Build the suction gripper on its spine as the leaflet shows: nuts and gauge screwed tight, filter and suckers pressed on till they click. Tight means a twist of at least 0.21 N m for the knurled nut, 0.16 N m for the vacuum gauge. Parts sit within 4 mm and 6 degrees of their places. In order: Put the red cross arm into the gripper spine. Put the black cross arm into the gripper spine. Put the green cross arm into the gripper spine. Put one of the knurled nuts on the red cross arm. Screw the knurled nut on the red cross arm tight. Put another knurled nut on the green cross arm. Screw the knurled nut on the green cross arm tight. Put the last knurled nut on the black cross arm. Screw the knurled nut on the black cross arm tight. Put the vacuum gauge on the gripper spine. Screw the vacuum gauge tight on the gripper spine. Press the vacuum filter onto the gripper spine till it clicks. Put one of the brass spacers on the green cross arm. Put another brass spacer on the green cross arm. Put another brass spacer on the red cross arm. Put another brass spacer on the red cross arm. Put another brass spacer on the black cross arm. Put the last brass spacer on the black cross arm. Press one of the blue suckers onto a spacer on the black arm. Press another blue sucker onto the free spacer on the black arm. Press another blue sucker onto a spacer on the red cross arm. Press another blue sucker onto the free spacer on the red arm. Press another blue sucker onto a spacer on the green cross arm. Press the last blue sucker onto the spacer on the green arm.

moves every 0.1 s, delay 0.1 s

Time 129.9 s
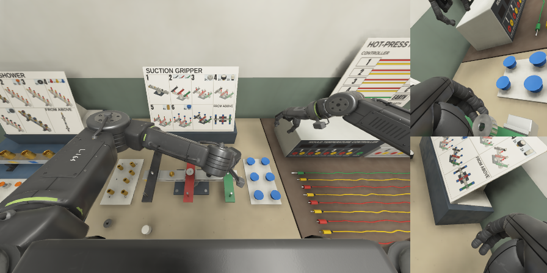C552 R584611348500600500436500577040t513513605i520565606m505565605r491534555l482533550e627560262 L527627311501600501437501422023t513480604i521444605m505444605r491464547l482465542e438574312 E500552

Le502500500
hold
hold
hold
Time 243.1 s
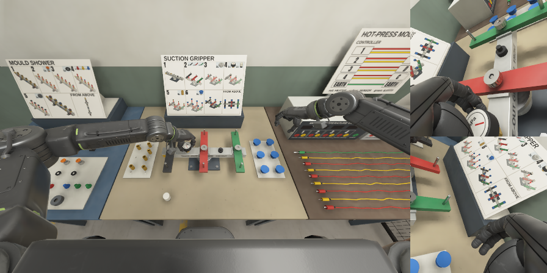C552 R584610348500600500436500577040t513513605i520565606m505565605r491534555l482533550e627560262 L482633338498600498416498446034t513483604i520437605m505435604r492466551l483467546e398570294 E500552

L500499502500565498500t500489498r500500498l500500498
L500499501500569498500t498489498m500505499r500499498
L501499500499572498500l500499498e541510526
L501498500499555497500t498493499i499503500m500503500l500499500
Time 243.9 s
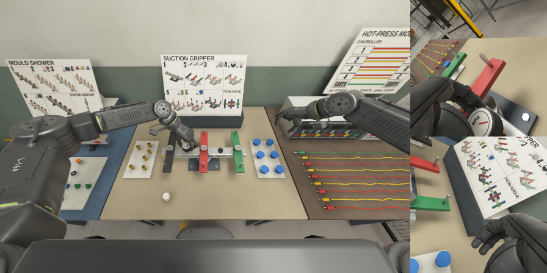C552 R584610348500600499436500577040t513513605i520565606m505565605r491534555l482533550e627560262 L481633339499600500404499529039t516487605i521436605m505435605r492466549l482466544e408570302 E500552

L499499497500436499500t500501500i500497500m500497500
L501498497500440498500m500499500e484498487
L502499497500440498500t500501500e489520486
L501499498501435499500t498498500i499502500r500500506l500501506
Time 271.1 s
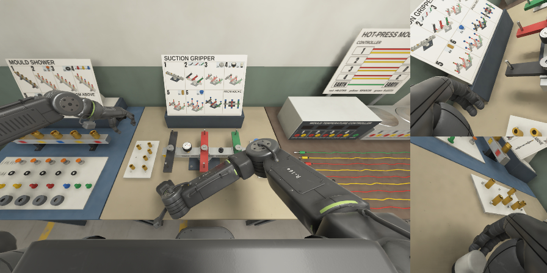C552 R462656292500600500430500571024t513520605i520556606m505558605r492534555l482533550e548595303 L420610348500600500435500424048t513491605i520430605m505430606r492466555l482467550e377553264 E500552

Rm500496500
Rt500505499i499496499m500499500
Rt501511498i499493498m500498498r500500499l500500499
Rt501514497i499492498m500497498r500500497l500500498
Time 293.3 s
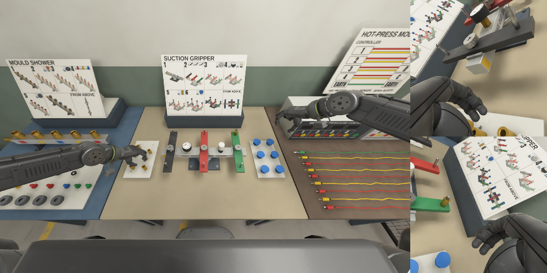C552 R584609348500600500436500577040t513513605i520565605m505566605r492533555l482532550e627550263 L427646326500600500429500430028t513481604i520441605m506440605r491467556l482467550e375559260 E500552

hold
L500502499
hold
hold
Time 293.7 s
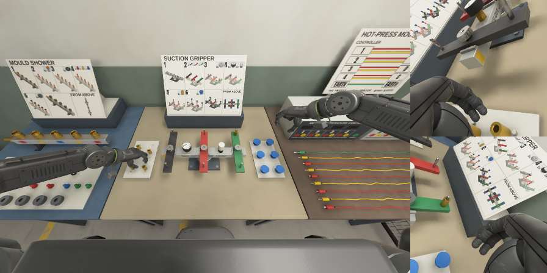C552 R584609348500600500436500577040t513513605i520565605m505566605r492533555l482532550e627550263 L427649326500600500429500430028t513481604i520441605m506440605r491467556l482467550e376561262 E500552

hold
L502507498
L504515498t500498500i500502500m500502500
L504520498t500496500i500505500m500505500
L503520499e504511508
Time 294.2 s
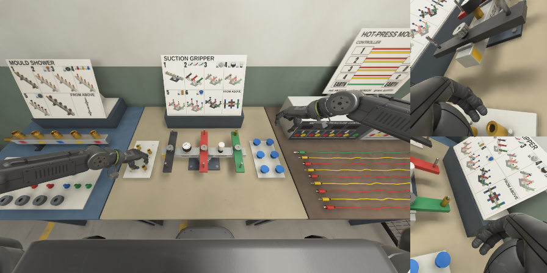C552 R584609348500600500436500577040t513513605i520565605m505566605r492533555l482532550e627550263 L427652326500600500429500429026t513480604i520442605m506441605r491467556l482467550e376562263 E500552

L501514498t500497500i500505500m500505500
Lt500497500i500505500m500505500
Lt500497500i500505500m500505500
Lt500497500i500505500m500505500
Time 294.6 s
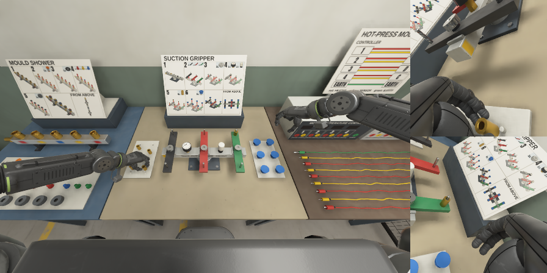C552 R584609348500600500436500577040t513513605i520565605m505566605r492533555l482532550e627550263 L428657326500600500429500429015t513476604i520448605m506448605r491467556l482467550e377565265 E500552

Lt500499500i500505500m500505500
Lt500497499i499501499m499501499
Lt500491497i499503498m499503498r500499498l501500499
Lt501484495i499505498m499505497r500500497l501500498
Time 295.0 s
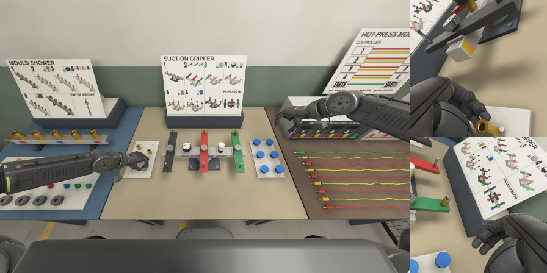C552 R584609348500600500436500577040t513513605i520565605m505566605r492533555l482532550e627550263 L428657326500600500429500429013t513476604i520451605m505450605r491467556l482467550e377565265 E500552

Li499506498
Li499507498m500507497r500500498l501500498
L500495499i498508497r500500498l500500498
L500487499r500500498
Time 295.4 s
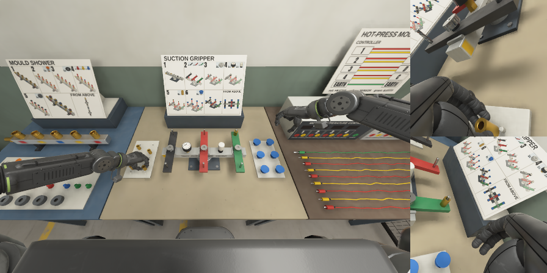C552 R584609348500600500436500577040t513513605i520565605m505566605r492533555l482532550e627550263 L428657326500600500429500429010t513473604i520450605m505450605r492466553l483467547e377565265 E500552

L500475499r500500498l500500498
L501463499
L503451499i499507498r500500498l500499498
L506441499
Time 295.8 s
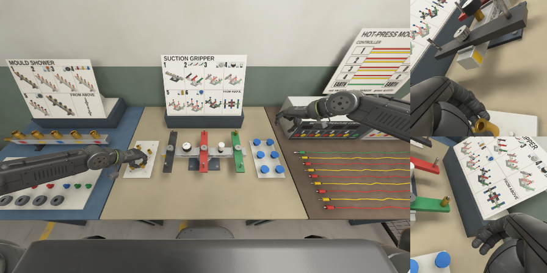C552 R584609348500600500436500577040t513513605i520565605m505566605r492533555l482532550e627550263 L428648326500600500429500429010t513474604i520451605m505450605r492467550l482467545e376563261 E500552

L516438498
L529441497r500499498l500499499
L544451495
L557463495
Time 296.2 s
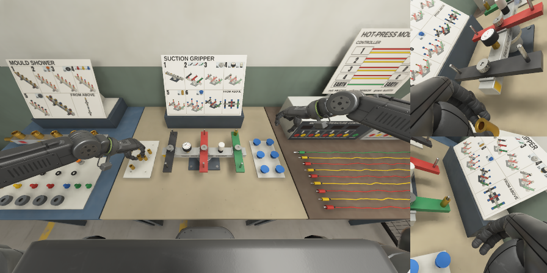C552 R584609348500600500436500577040t513513605i520565605m505566605r492533555l482532550e627550264 L434629325500600500429500429010t513473604i520451605m505450605r492466548l482466544e374558255 E500552

L565475494e511495540
L569484494
L570489493r500499499l500500499
L571492493
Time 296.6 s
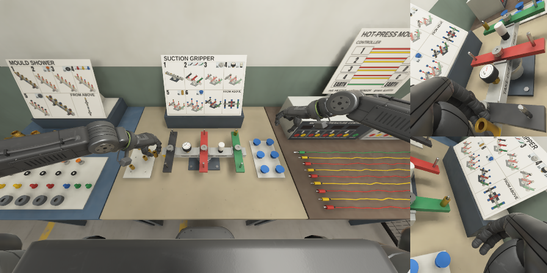C552 R584609348500600500436500577040t513513605i520565605m505566605r492533555l482532550e627550263 L455620324499600500429499429010t513473604i520451605m505450605r492466548l482465543e377557265 E500552

L572493492
L572494492e545507562
L572494492e550505560
L571494493
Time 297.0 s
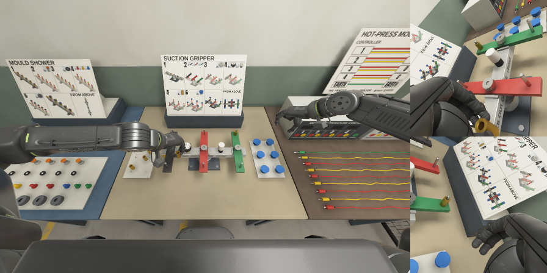C552 R584609348500600500436500577040t513513605i520565605m505566605r492533555l482532550e627550263 L479618321499600500429499430010t513473604i520451605m505450605r492465547l482465542e388559285 E500552

L571493493
L571493493
L571494492
L570494492e571503533
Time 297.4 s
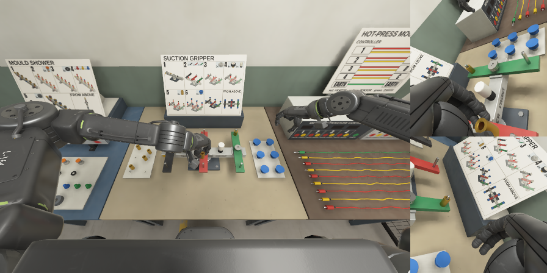C552 R584609348500600500436500577040t513513605i520565605m505566605r492533555l482532550e627550263 L502616319499600500429499429010t513473604i520451605m505450605r492465547l482465542e408561303 E500552

L570495492
L569497493
L563502493
L554509494
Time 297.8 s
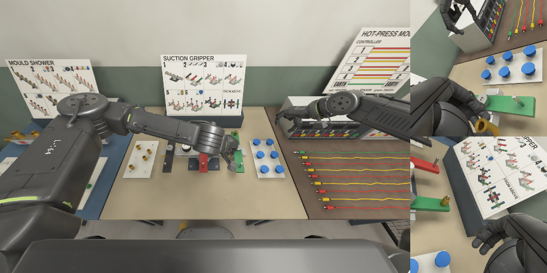C552 R584609347500600500436500577040t513513605i520565605m505566605r492533555l482532550e626550263 L526615317499600500429499429010t513473604i520451605m505451605r492465547l482465542e432562313 E500552

L539514495
L523518498e524510500
L510516499e512508499
L502510500
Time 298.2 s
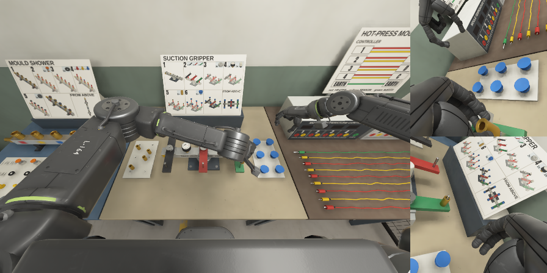C552 R584609348500600500436500577040t513513605i520565605m505566605r492533555l482532550e626550263 L539620316499600500429499429010t513473604i520450605m505451605r492465547l482465542e447566314 E500552

hold
L498501499500501500500
hold
hold
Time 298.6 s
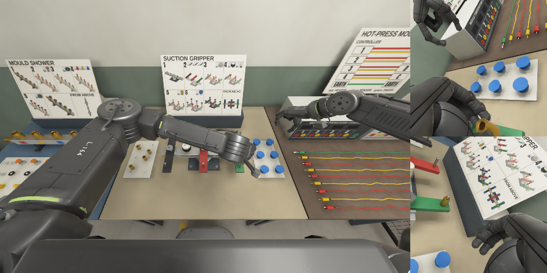C552 R584609348500600500436500577040t513513605i520565605m505566605r492533555l482532550e626550263 L540622316500600500429500430010t513473604i520450605m505451605r492465547l482465542e449567314 E500552

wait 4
L498499499
Lt501487496i498508497m500506498r499499500
hold
hold
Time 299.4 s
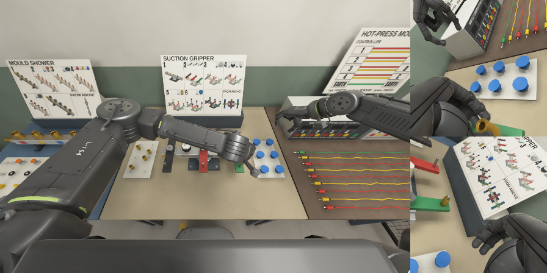C552 R584609348500600500436500577040t513513605i520565605m505566605r492533555l482532550e626550263 L539622316500600500429499430010t513474604i520451605m505451605r491464547l481465542e448567314 E500552

hold
L499501499501500498500
L498502499502500497500
L498504499
L498505500
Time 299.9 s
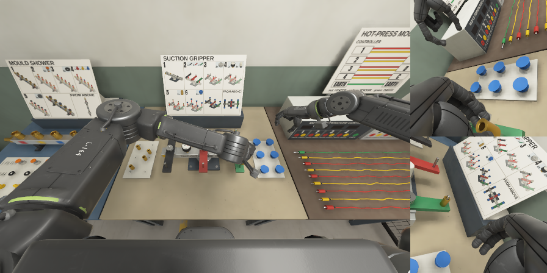C552 R584609348500600500436500577040t513513605i520565605m505566605r492533555l482532550e626550263 L539622316501600500429501430011t513474604i520451605m506451605r491464547l481465542e448568314 E500552

L499506500
L499507499
L499507499
L498507499
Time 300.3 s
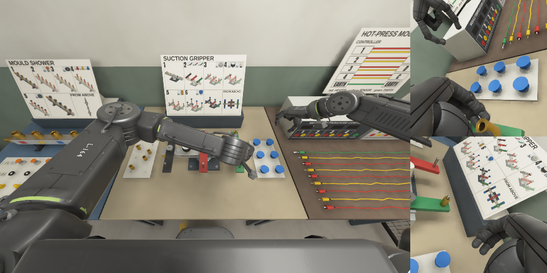C552 R584609348500600500436500577040t513513605i520565605m505566605r492533555l482532550e626550263 L539624316502600501429502430011t513474604i520451605m506451605r491464547l481465542e447570314 E500552

L498507499
L499507499
L499507499
L499506499
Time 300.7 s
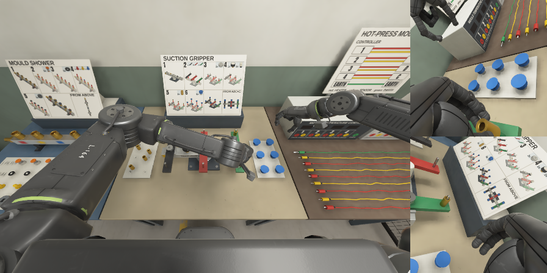C552 R584609348500600500436500577040t513513605i520565605m505566605r492533555l482532550e626550263 L539627316502600501429502430011t513474604i520451605m506451605r491464547l481465542e447571313 E500552

L499506499
L499507499
L499507499
L499507498
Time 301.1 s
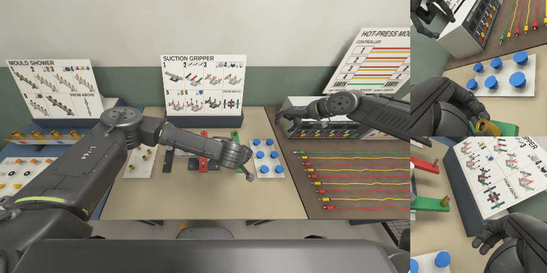C552 R584609348500600500436500577040t513513605i520565605m505566605r492533555l482532550e626550263 L539630316502600501429502430011t513474604i520451605m506451605r491464547l481465542e447573313 E500552

L499506498
L499506499
L499507499
L499506499
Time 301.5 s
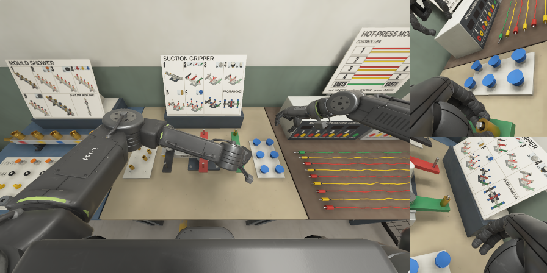C552 R584609348500600500436500577040t513513605i520565605m505566605r492533555l482532550e626550263 L539632316502600501429502430011t513474604i520451605m506451605r491464547l481465542e447575313 E500552

L499504499
L499502499
L499499499
hold
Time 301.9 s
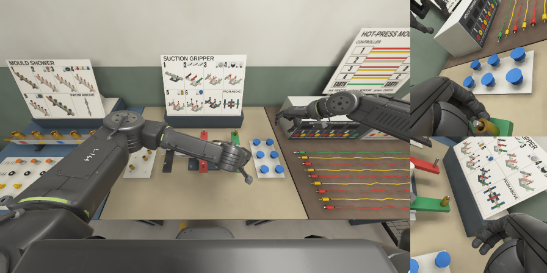C552 R584609348500600500436500577040t513513605i520565605m505566605r492533555l482532550e626550263 L539633316502600501429503430010t513474604i519451605m506451605r491464547l481465542e448576313 E500552

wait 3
L499500499
Lt501488496i499507497m499506497
Lt500494499i500503499m500503499
L499499499t500501500i500499500m501500500
Lm500499500
Lt500501500i499498500m500498500
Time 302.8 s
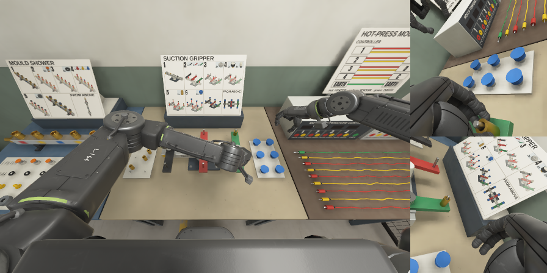C552 R584609348500600500436500577040t513513605i520565605m505566605r492533555l482532550e626550263 L539633316502600501429502430013t513475604i520450605m506450605r491464547l481465542e447575312 E500552

Lt500502500i500498500m500498500
Lt500500499i500499500m500499500
L499494499t500505500i500493500m500493500r500501501l500500501
L499487499i500493500m500492500l501502502
L495477500t500503501r500501505l500501503
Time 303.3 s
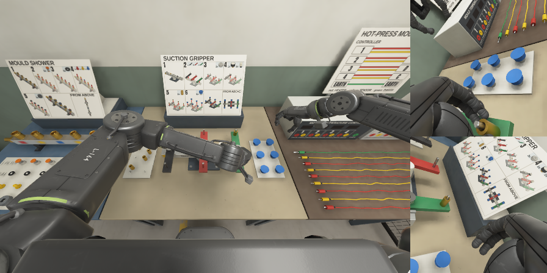C552 R584609348500600500436500577040t513513605i520565605m505566605r492533555l482532550e626550263 L539632316502600501429502430021t513478604i520445605m506445605r491465547l481465543e447575312 E500552

L488470502r500501504l501502504
L473470506l501501505
L456476511500501500500r501502503e455479499
L442486515r501501503e441483493
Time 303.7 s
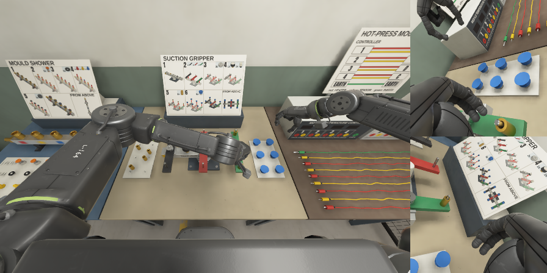C552 R584610348499600500436500577040t513513605i520565605m505566605r492533555l482532550e626550263 L534624317502600501429503430027t512480605i520441605m506440605r491466552l482468548e443571314 E500552

L434494517500502500500r500500502e434484487
L431500518500502500500l500500501
L431503518499502501500r500499501
L431503518499502501500
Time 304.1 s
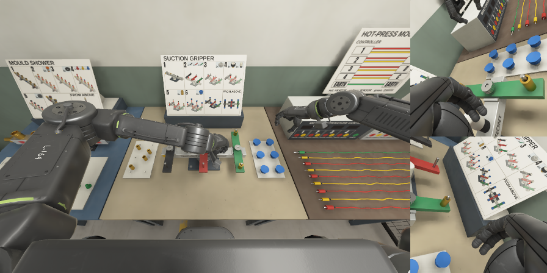C552 R584609347500600500436500577040t513513605i520565605m505566605r492533555l482532550e627550263 L513621324503600502427503432027t512480605i520441605m506440605r492467554l482468550e423565310 E500552

L432503518499502501500r500500501e442485468
L432504518500502501500e448485466
L431504519500502501500e453486464
L431504518500502501500e458487463
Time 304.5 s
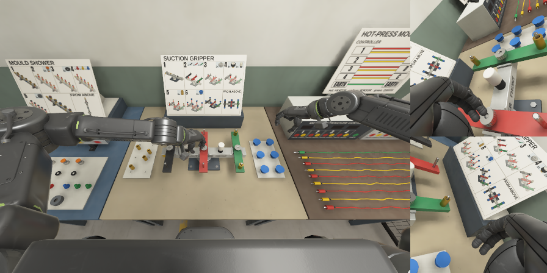C552 R584609348499600500436500577040t513513605i520565605m505566605r492533555l482532550e627550263 L491623330502600501425502433027t512480605i520441605m506440605r492466555l482468550e403561300 E500552

L431503519500502500500e463487463
L432503518500502500500e469488465
L432504518e474489468
L432504518499502501500e478493470
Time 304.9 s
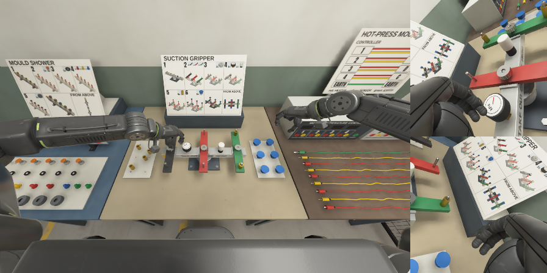C552 R584609348500600500436500577040t513513605i520565605m505566605r492533555l482532550e627550263 L468624337502600501424502435027t512480605i520441605m506440605r492466555l482468550e389557287 E500552

L432505518e482498473
L433509518500502501500e486503477
L435515517500502501500
L441526516500502501500
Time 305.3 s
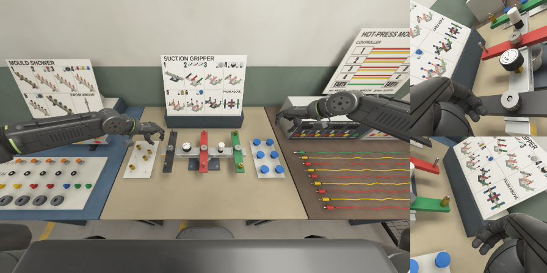C552 R584609348500600500436500577040t513513605i520565605m505566605r492533555l482532550e627550263 L446627343501600500423501437027t512480605i520441605m506440605r492466555l482468550e383556277 E500552

L449537513500502501500
L463545510
L477547506501502501500
L489541502
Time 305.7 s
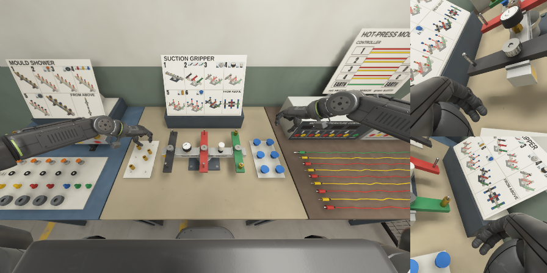C552 R584609348500600500436500577040t513513605i520565605m505566605r492533555l482532550e627550263 L430639348501600500421501438027t512480605i520441605m506440605r492466555l482468550e382561275 E500552

L496532500
L499521499
hold
hold
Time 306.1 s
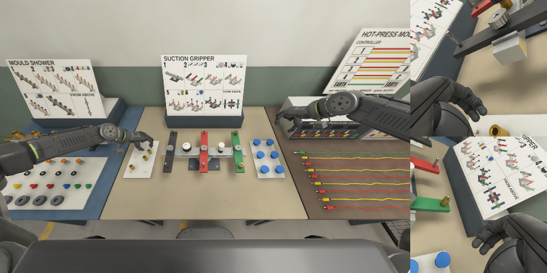C552 R584610348500600500436500577040t513513605i520565605m505566605r492533555l482532550e627550263 L428649348501600500420501439027t512480605i520441605m506440605r492466555l482468550e384567277 E500552

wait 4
L501499499
hold
hold
L501500499
hold
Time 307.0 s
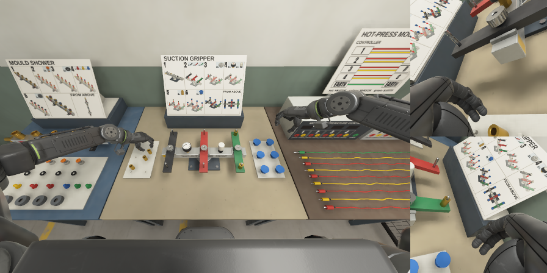C552 R584610348500600500436500577040t513513605i520565605m505566605r492533555l482532550e627550263 L428650349500600500421501439027t512480605i520441605m506440605r492466555l482468550e384568277 E500552

hold
hold
L500506499499500500500e503502504
L499513499t500496500i500503500m500503500e505506506
L499518499t500494500i500505500m500505500e506508507
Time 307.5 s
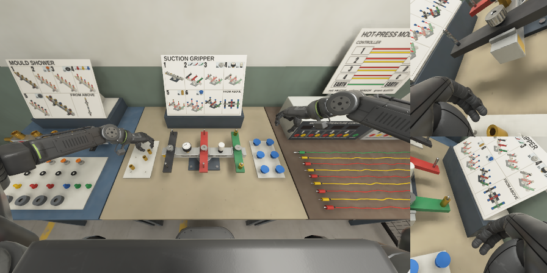C552 R584609348500600500436500577040t513513605i520565605m505566605r492533555l482532550e627550263 L428651349500600500421500439027t512480605i520441605m506440605r492466555l482468550e384568278 E500552

L499518499t500494500m500505500
L500513499t500494500i500505500m500506500
Lt500495500i500505500m500506500
Lt500495500i500505500m500506500
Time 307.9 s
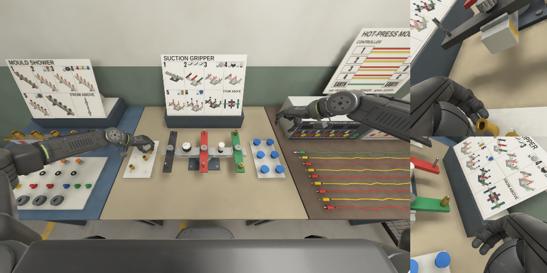C552 R584609348500600500436500577040t513513605i520565605m505566605r492533555l482532550e627550263 L428656348501600499421500439014t513474605i520447605m506447606r492466555l482468550e386570279 E500552

Lt500498499i500501500m500502499
Lt501491497i500502499m499503498r500500499
Lt501485495i499505498m499506497r500500498l500500498
Lt502483494i499507497m499508496r500500497l501500498
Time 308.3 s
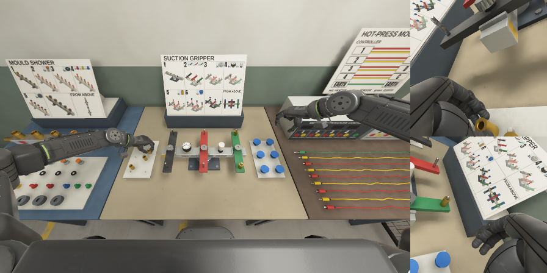C552 R584609348500600500436500577040t513513605i520565605m505566605r492533555l482532550e627550263 L428657348500600499421500439012t513472605i520448605m505448606r492466555l482468550e386571280 E500552

hold
Lt501485495r500500498l501499498
Li499507498m500508497r500500498
L500495499r500500498l500500498
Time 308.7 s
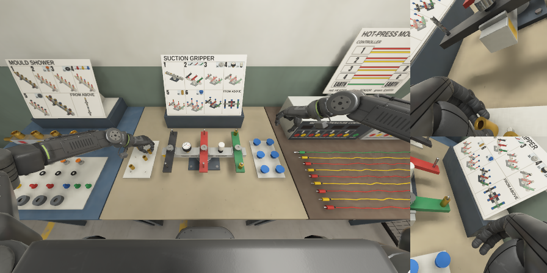C552 R584609348500600500436500577040t513513605i520565605m505566605r492533555l482532550e627550263 L428657348500600499421500439010t513471604i520449605m505448605r492466552l483467547e386571280 E500552

L500488499
L500477499r500500498l500500498
L502467499
L507457500500499500500
